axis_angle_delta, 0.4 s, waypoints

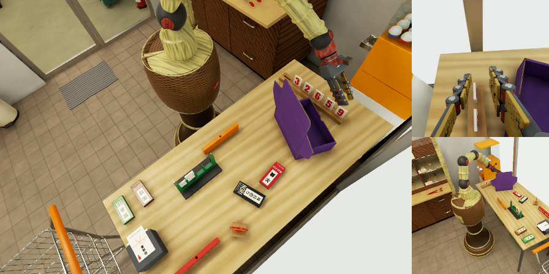R 802 91 986, 66 -32 -68, -43 -90 1, 34. Base. Camera 669 -669 1870, -33 34 -88, 87 48 -14

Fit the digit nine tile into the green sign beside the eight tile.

position: 0.2 2.1 -4.6; rotation: 0.26 0.14 0.96 1.6
base: 0.0 0.0 0.0
